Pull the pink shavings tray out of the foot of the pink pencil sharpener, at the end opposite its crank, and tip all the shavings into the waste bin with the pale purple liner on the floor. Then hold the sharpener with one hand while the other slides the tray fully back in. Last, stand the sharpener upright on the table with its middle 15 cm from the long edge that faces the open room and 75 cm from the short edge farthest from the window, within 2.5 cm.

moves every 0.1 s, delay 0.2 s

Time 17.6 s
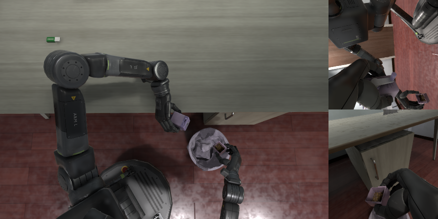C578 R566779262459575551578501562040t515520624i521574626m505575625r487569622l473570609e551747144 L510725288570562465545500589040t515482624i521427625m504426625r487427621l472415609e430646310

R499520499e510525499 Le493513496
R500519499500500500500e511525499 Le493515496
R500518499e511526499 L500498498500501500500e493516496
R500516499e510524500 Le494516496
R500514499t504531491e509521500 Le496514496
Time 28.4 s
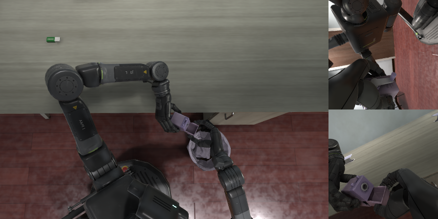C578 R527724280424554537545502589040t515520624i522574626m504575626r487566621l473567609e575741177 L510725288570562464545500589040t515482624i522427625m504426625r487426622l472417609e424660305

R495496500502499491500 L499498498
R495498500501500496500
R495499501497501499500
R493499503
R492499503500500500500
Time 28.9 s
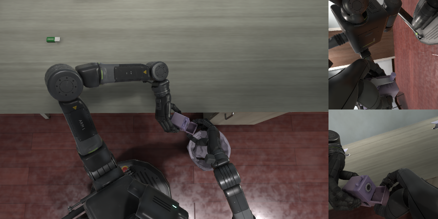C578 R525723281431564535545501589040t515520624i522574626m504575626r487566621l473567609e576734180 L510725288570562464545500589040t515482624i522427625m504426625r488426622l472417609e424660305

hold
hold
hold
R495499501501500499500
R491500502502499499500
R489500503 Lt502467489i498518496r501505499l500501500
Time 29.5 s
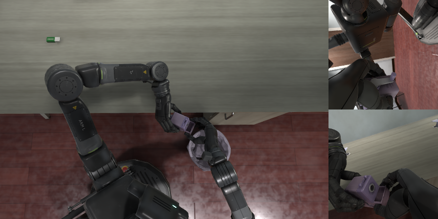C578 R524723282431564534545501589040t515520624i522574626m504575626r487566621l473567609e575734182 L510725288570562464545500589040t515482624i522427625m504426625r488426622l472417609e424660305

R491501503
R492500503
R493501502
R494500502
R495500501
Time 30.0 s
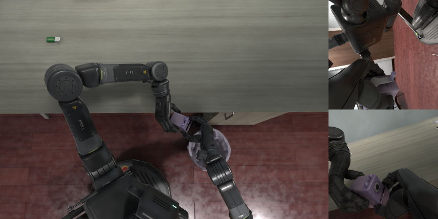C578 R519724284431564535545499589040t515520624i522574626m504575626r487566621l473567609e574734185 L510725288570562465545500589040t516481624i520426625m504426626r488426622l472418609e423660305

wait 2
Lt500468490m500510497
hold
Rt503526493i499484496m500489497
Rt501509498i500494499m500496499
Rt500499500i500501500m500501500r500501500l500501500
R497500500t500499500r500502500l500502500
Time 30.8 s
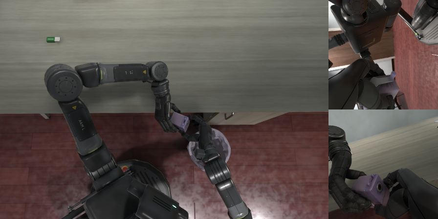C578 R518724284432564535545499589040t515520624i521575626m504575626r487566621l473567609e573734185 L510725288570562465545500589040t516481624i520426625m504426625r488426622l472418610e423660305

Rt500499500i500502500m500502500r500503500l500503500 Lt499468490
Rt500499500i500502500m500503500r500503500l500503500
Rt500494500i500506500m500505500r500507500l500507500
Rt501490500i500508500m500508499r501514501l501513500
Rt501493500i500505500m500504499r500514500
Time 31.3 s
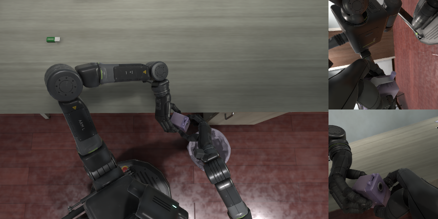C578 R518724284432564535545499589046t514516624i522578626m504579626r487569621l472571609e573735186 L510725288570562464545500589040t516481624i520426625m504426625r488427622l472418610e424660305

Rt500498500
R500498498t500499500i499501500m500501500r500505500l499505500
R503497497t500494500i499507500m500507500r500508500l499510499
R507496495
R513495493r500505500
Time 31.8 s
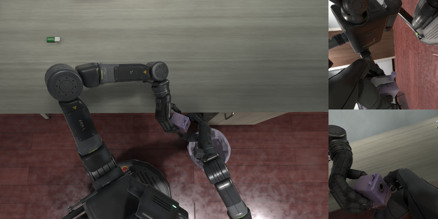C578 R518724284431564535545499590061t515509624i521584626m504585625r487585622l473586609e573735185 L510725288570562464545500589040t515481624i520426625m504426625r488427622l472418610e424660305

R518494490
R523493486 Lt498468490i501519495
R525491484
R527489482
R526488481
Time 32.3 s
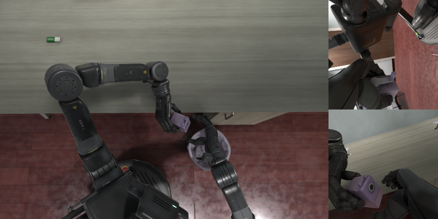C578 R527722280432564535545499589072t515503624i521590626m504591625r487591622l472593608e577734178 L510725288570562464545500589040t515481624i521426625m504426625r488426622l472418610e424660305

R521491483
R515493488
R507496494
Lt501468490i499518496r500506499
R500499499
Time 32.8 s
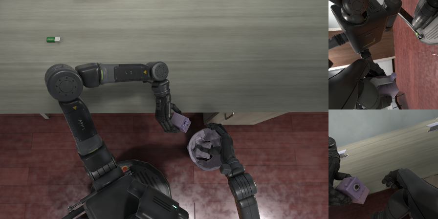C578 R538718273432564535545499589072t515503624i521591626m504591625r487591622l472593608e579732171 L510725288570562464545500589040t513481624i522427625m504426625r488426622l472418610e424660305

hold
Rt500497500i500502500m500502500r500503500l500502499 L498499500500499500500
Rt500492500i500508500m500508500r500508500l500507497 L493499504500497501500
Rt500488500i500513499m500513500r500512500l500510495 L485500509500494502500t502468491
Rt500488499i500512498m500513500r500512500 L474502518500489502500
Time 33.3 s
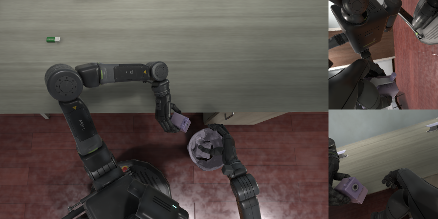C578 R538718272432564535545499589075t515501624i521592626m504592625r487593622l472593608e579732171 L509725288570562465544500590040t514481624i521426626m504426625r488426622l472418609e422660305

Rl499507496 L466504525500484503500e465503488
L461505529500482504500e465500483
L460504529499482505500e470497480
L460504529499482505500t503467490e476496479
L461505530500481505500e481494479
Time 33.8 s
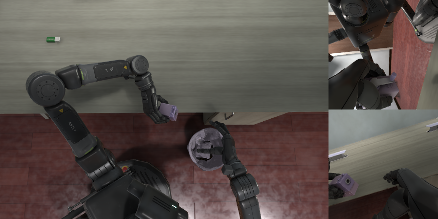C578 R538717273432564535545499589096t515488623i521606624m504606625r487606622l472602604e579732171 L494727301573566482521503598040t514482624i521427626m504426625r488426622l472418610e405661298

L460505531500481505500e484494480
L460504531500481505500e486496483
L461504530500482504500e482504486
L462505529500482504500e483505488
L465508527499482505500
